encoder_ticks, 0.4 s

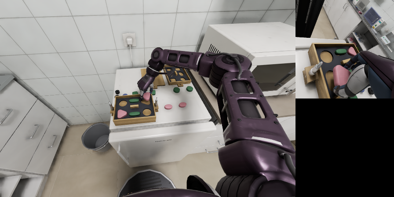R joints 94 31 -105 74 133 -74 -87, 503 -72 89, 2 -3 -100, -51 86 -4, 28, tips 12 11 105, 13 66 105, 5 38 52, -9 35 47, -18 35 42. Torso joints 645. Base. Camera 128 -14 511, 63 -11 -77, -17 -99 0
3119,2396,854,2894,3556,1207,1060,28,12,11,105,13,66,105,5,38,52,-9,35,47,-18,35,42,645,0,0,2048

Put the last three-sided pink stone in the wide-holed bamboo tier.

3116,2384,854,2885,3554,1199,1045,13,13,24,103,14,54,104,5,38,52,-9,36,47,-18,35,42,643,0,0,2048
